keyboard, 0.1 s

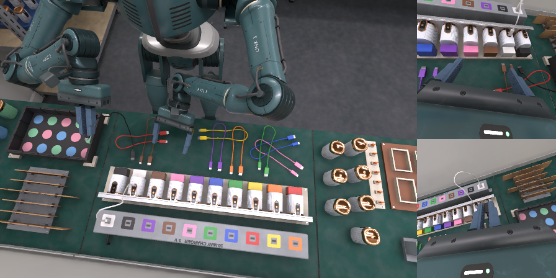R -320 541 223, -14 65 -75, -98 1 19, 11. L -135 722 243, -26 62 -74, -94 1 34, 100. Base. Camera 825, -1 94 34, 100 1 0

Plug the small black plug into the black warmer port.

R> r15 w2 e1 x11 L> r1 w2 e1
